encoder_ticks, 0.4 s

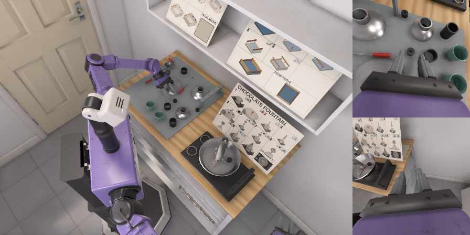R joints 111 65 65 65 134 67 -87, 660 -404 255, 55 64 -54, 76 -65 0, 31. L joints 80 111 76 106 122 62 -105, 382 460 60, 41 -59 -69, -82 -57 0, 38. Torso joints 776. Base. Camera 200 -490 1325, 12 52 -85, 98 -22 0
3310,2785,2785,2786,3572,2812,1059,31,2954,3309,2918,3251,3439,2754,859,38,776,0,0,2048

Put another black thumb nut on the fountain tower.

3310,2784,2786,2785,3572,2813,1059,31,2956,3290,2899,3253,3445,2719,869,38,776,0,0,2048
